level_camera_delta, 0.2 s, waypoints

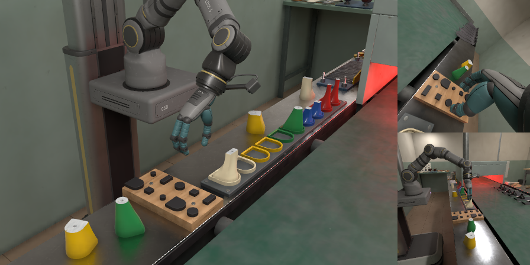R -10 391 743, 0 100 0, -78 0 -62, 40, tips 13 13 105, 20 65 105, 6 66 106. Base. Camera 1277, 0 44 90, 100 0 0

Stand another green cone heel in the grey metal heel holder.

R500500499500500500499t500500500i500501500m500500500 B499441500
